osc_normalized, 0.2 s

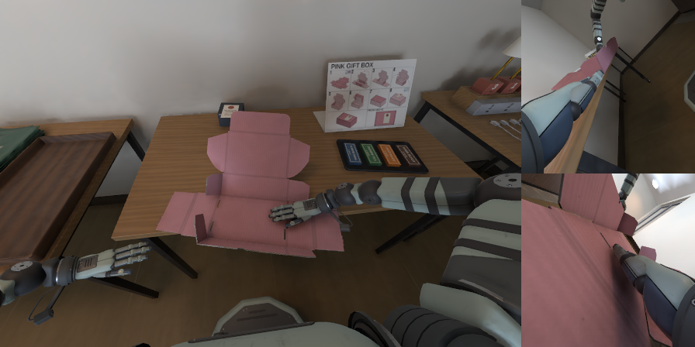R 401 -154 764, 3 30 -95, 2 95 30, 25, tips 46 87 62, 20 121 81, 4 130 85, -15 122 81. L 310 352 776, 12 -41 -90, -23 87 -43, 25, tips 47 -87 62, 23 -120 82, 3 -129 85, -15 -121 82. Base. Camera 129 -8 1361, 65 -7 -76, -11 -99 0

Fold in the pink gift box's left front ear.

[-0.080, -0.006, 0.002, 0.000, 0.000, 0.000, 0.74, 0.000, 0.000, 0.000, 0.006, 0.001, 0.000, 0.000, 0.000, 0.000, -0.001, 0.006, -0.003, -0.013, -0.002, 0.000, 0.001, 0.004, 0.005, 0.39, 0.000, 0.000, 0.000, 0.000, 0.000, 0.000, 0.000, 0.000, 0.000, 0.000, 0.000, 0.000, 0.000, 0.000, 0.000]
